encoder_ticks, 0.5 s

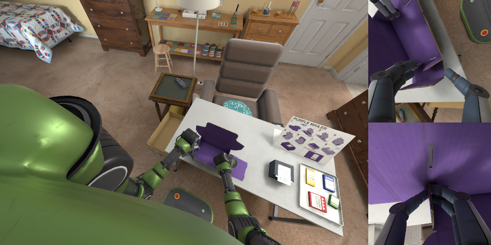R joints -26 1 70 -47 -72 -39, 507 -116 742, 47 7 -88, -4 100 6, 0, tips 0 -8 145, 12 7 144, -12 7 146. L joints -15 -10 106 -6 -111 -21, 407 123 853, 33 -23 -91, -75 52 -41, 58, tips 0 38 145, 12 -37 147, -12 -37 147. Torso joints 720. Base. Camera 93 31 1713, 49 24 -84, 44 -90 0
1748,2061,2847,1515,1229,1602,0,0,-8,145,12,7,144,-12,7,146,1876,1935,3255,1984,783,1808,58,0,38,145,12,-37,147,-12,-37,147,720,0,0,2048

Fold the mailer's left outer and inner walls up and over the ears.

1747,2064,2828,1509,1239,1612,0,0,12,135,12,-6,140,-12,-6,139,2079,1916,3254,1977,940,1335,59,0,38,145,12,-37,147,-12,-38,147,720,0,0,2048
